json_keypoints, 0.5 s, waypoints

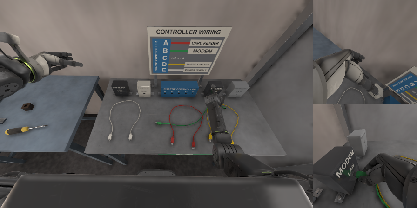R 624 -403 46, 72 -1 -69, -10 -99 -9, 4, tips 12 27 105, 13 50 106, 5 38 53, -8 35 47, -18 36 42. L 467 293 432, 62 -64 -45, -67 -73 11, 81, tips 13 10 103, 18 -89 104, 3 -89 105, -11 -90 102, -24 -88 86. Base. Camera 124 2 662, 57 1 -82, 2 -100 0
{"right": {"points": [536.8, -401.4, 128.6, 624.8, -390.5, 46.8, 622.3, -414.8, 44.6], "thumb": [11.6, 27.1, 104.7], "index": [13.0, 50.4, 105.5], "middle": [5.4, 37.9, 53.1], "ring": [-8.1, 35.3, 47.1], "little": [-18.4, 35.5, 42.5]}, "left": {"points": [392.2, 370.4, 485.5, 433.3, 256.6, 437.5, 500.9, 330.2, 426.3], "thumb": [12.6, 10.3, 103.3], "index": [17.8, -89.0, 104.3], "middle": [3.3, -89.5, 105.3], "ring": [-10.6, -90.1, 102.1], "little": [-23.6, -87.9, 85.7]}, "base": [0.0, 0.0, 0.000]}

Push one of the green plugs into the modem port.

{"right": {"points": [543.6, -401.0, 127.9, 632.1, -392.0, 46.7, 629.8, -411.7, 44.4], "thumb": [15.4, 53.3, 93.8], "index": [18.0, 25.4, 93.6], "middle": [5.4, 37.9, 52.9], "ring": [-8.2, 34.5, 47.9], "little": [-18.1, 35.6, 42.4]}, "left": {"points": [392.9, 370.5, 485.1, 434.0, 256.8, 437.1, 501.6, 330.4, 425.9]}, "base": [0.1, 0.0, 0.001]}
